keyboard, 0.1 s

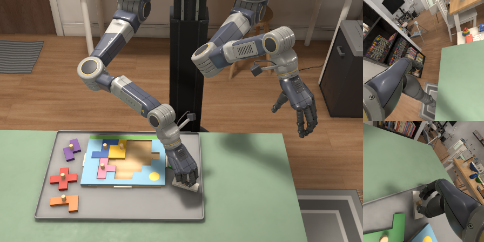R 44 1144 861, 0 100 0, 62 0 -78, 22, tips 16 28 125, 24 65 126, 7 65 126, -10 40 66, -21 39 59. L 334 871 866, 0 100 0, -58 0 82, 96, tips 15 12 123, 21 -106 124, 4 -106 125, -13 -107 122, -28 -104 102. Base. Camera 1990, 2 71 70, 100 -3 0

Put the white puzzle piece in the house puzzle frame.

R> f5 x10 thumb 0 2 0 index 0 -2 0 middle 0 -2 0
